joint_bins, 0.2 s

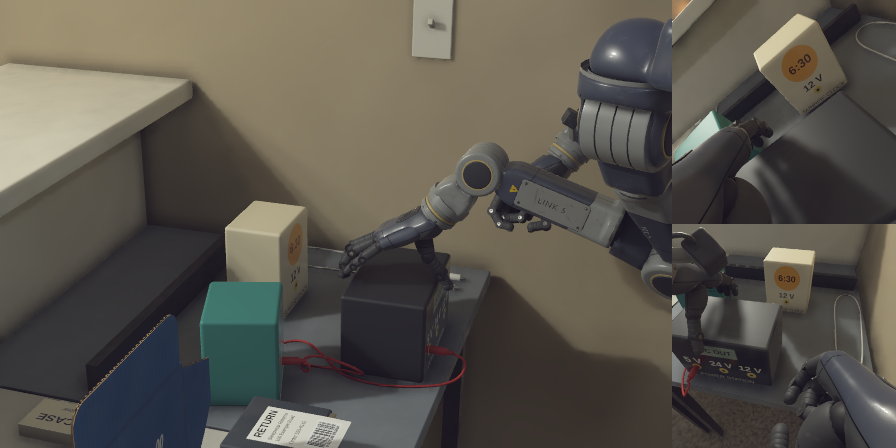R joints -10 13 -2 107 34 -92 9, 399 4 157, -34 44 -83, 89 44 -13, 10, tips 17 29 106, 18 65 108, 6 44 74, -10 40 66, -22 39 60. L joints -79 37 94 114 -42 -67 4, 447 228 124, 3 3 -100, -84 -54 -4, 96, tips 20 28 114, 22 -127 109, 1 -126 112, -13 -127 108, -28 -117 92. Torso joints 625. Base. Camera -588 1222 831, 70 -59 -39, -64 -77 0

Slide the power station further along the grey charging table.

128 128 128 128 128 128 128 29 128 128 128 128 128 128 128 128 128 128 128 128 128 128 128 131 136 116 117 111 131 142 255 126 128 129 128 128 128 129 129 129 128 128 128 127 128 128 128 128 128 128
